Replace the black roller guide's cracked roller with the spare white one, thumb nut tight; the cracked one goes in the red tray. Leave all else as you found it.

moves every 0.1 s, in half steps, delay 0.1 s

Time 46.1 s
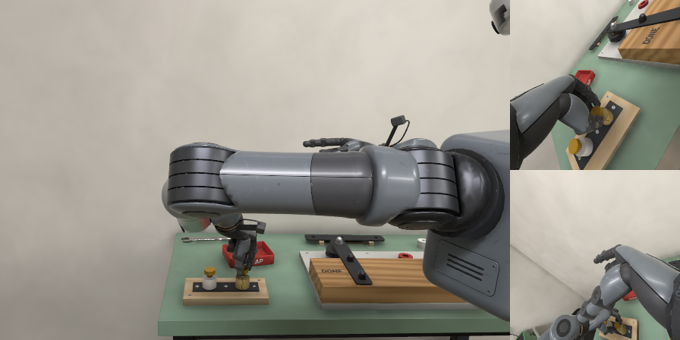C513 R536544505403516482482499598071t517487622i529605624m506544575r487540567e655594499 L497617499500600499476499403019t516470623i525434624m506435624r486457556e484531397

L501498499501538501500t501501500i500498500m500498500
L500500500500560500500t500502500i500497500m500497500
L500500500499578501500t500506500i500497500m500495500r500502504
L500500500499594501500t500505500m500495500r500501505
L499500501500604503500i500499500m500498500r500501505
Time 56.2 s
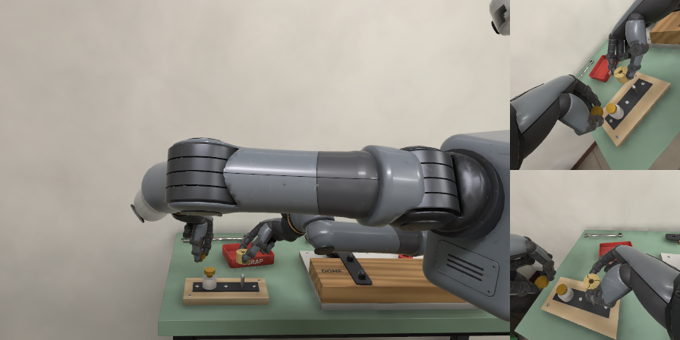C513 R498608509433573486493512599015t516525623i525568625m506544566r487541558e620588498 L472607495500600500481500402016t517468623i525435625m506437625r486457556e484530392

R489512591500534500500m500501498r500501499e469484497
R489516593500536500500t504514497i499487496r500502499e465480496
R490514596501538501500t504515497i499485496e458474495
R491514595501538501500e453466493
R491516589500536500500e449454498 Lt503470487
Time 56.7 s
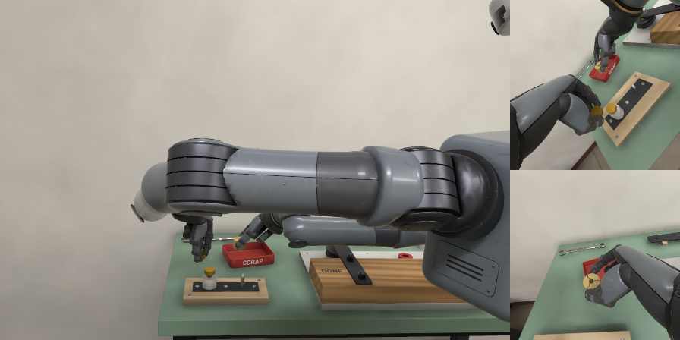C513 R495612535432573508525513596015t516525623i525568625m506545564r486543556e611582497 L471608495500600500481500402016t517468623i525435625m506437625r486457556e484530392

R492512576500530500500e452448506
R495508559501522501500e459454507
R497502534503512500500e477470503
R500498511500504500500
hold
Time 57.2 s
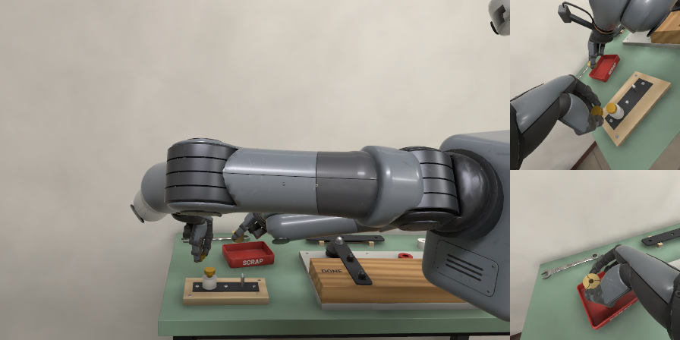C513 R493615551435573522544512589015t517525623i525568625m506545564r486543556e600571498 L471608495500600500481500402016t517468623i525435625m506436625r486457556e484530391

hold
R500514497
R500528497e497496500
R501538499501500499500e496492501
R503540500e494494497
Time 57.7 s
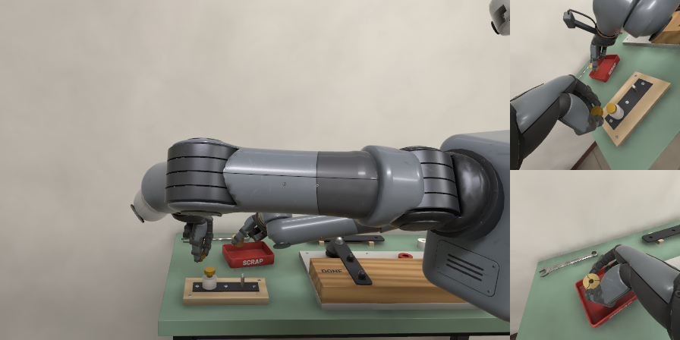C513 R493620551435573522545512589015t517525623i525568625m506545564r486543556e600570498 L471608495500600500481500402016t517468623i525435625m506436625r486457556e484530392

R503538497e493498493
R501528499e493498493
R500518500e494498494
R500512500t502512498i499488497e496498496
Rt501504499i500496499e497496500
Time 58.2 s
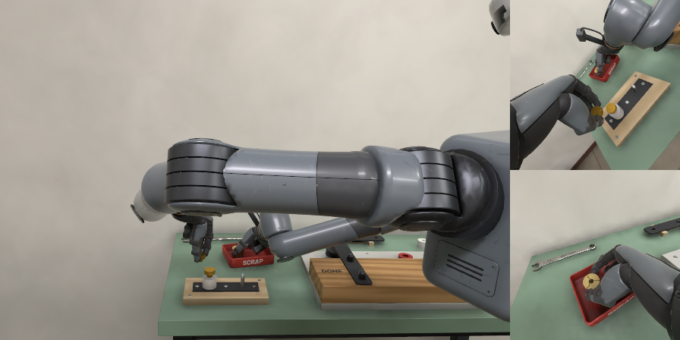C513 R494627550436573522545512589015t517525623i525568625m506545564r486543556e598570496 L471608495500600500481500402016t517468623i525435625m506436625r486457556e484530392

Rt500499500i500501500
Rt500499500i500501500
Rt500498500i500502500
Rt500498500i500502500
Rt501494500i501505500m500500502r500499502
